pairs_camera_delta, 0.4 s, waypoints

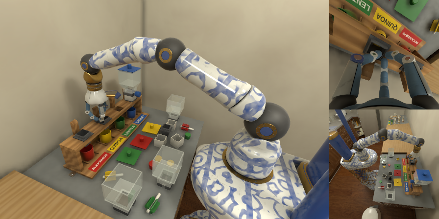R -298 40 768, -7 86 51, -34 46 -82, 10, tips 0 -15 146, 9 7 145, -11 7 145. Base. Camera 609, 7 -86 -51

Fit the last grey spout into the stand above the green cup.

position x=+40 y=-15 z=+3 grip=+5 thumb thumb_x=+0 thumb_y=+0 thumb_z=+0 index index_x=+5 index_y=+1 index_z=+1 middle middle_x=-2 middle_y=+1 middle_z=+1 | base forward=+0 left=+0 turn_left=+0.0
